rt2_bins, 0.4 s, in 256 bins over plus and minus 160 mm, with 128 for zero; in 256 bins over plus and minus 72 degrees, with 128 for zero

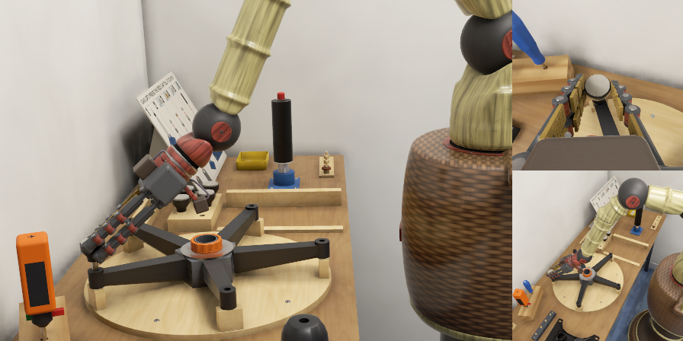R 676 371 129, 67 38 -64, 49 -87 0, 40. Base. Camera 87 1429 582, 27 -92 -28, -96 -27 -4

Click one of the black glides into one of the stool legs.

0 128 128 106 128 128 128 196 128 128 128
